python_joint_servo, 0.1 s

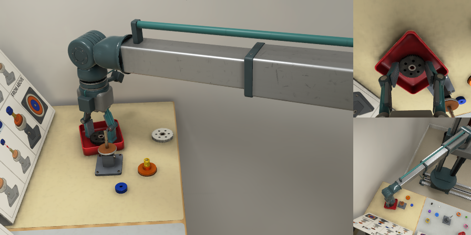R joints 29 86 247 247 0 -86 -90, 882 -457 21, 0 0 -100, -88 48 0, 53. Torso joints 649. Camera 733 430 634, -4 -84 -54, -100 5 -1
arm.servo_j([0.503, 1.497, 0.247, 0.247, 0.002, -1.500, -1.570])
arm.gripper.move(0.053)
torso.move(0.649)

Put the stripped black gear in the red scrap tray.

arm.servo_j([0.504, 1.493, 0.247, 0.247, 0.002, -1.497, -1.571])
arm.gripper.move(0.044)
